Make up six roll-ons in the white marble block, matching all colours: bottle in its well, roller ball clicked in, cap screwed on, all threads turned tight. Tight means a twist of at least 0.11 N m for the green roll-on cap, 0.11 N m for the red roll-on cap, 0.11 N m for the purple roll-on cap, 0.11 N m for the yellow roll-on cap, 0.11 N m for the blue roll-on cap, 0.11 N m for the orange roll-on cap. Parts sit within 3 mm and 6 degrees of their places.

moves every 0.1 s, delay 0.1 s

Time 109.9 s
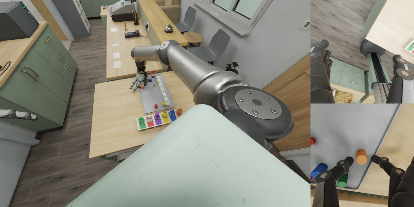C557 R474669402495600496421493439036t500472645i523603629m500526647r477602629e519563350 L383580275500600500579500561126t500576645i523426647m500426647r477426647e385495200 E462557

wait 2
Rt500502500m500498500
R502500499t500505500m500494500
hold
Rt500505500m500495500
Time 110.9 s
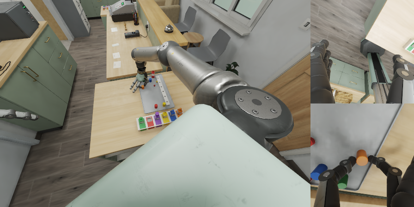C557 R474669403495600496421493439022t500479645i523603629m500519647r477602629e519563350 L383580275500600500579500561126t500576645i523426647m500426647r477426647e385495200 E462557

R502494497500499500500t500508497i500497502m500486494r500496503
R504490495500496500500t500514494i500494505m500477489r500494505
R511486489500487500500t500517493i500494505m500475488r500494505
R520483482500475500500t500517493i500494505r500494505
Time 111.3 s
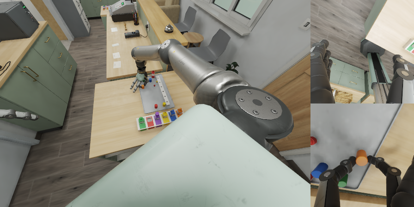C557 R474667402495600496423493436019t500480645i523600631m500516646r477599632e521561351 L383580275500600500579500561126t500576645i523426647m500426647r477426647e385495200 E462557

R529482474499463501500i500494505m500476489r500494505
R535482468499454500500i500493505r500493505e543478507
R536483466499450500500i500493505r500493504e542484504
R535484466499450500500e540485502
